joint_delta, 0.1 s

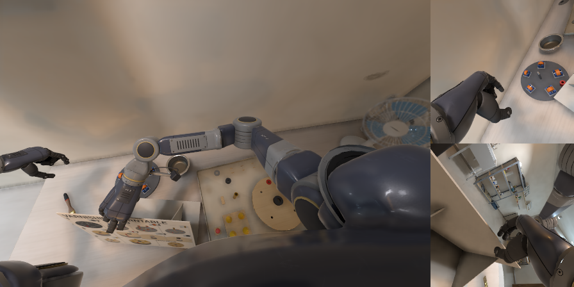R joints -5 61 -81 84 109 -56 -94, 234 237 296, -4 55 -83, -90 34 28, 25, tips 15 27 124, 24 67 125, 6 67 125, -10 40 66, -22 39 60. L joints 80 73 -78 66 100 -73 -60, 482 481 280, 0 0 -100, -77 64 0, 27, tips 15 -18 124, 15 -75 125, 6 -44 74, -10 -40 66, -21 -39 59. Torso joints 689. Base. Head -17 57. Camera 100 -18 787, 52 -16 -84, -30 -95 0

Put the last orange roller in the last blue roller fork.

R499488481493500517483493t500504500i500496500m500496500r500500500l501500500 L500500500500500500500499t500501500m500500500r500500500l499500500
